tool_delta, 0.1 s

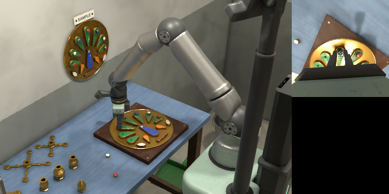R -112 1073 1409, 0 100 0, 0 0 100, 23. Camera 1124, 0 55 83, 100 0 0

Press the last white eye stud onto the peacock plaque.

R500499486500500500500
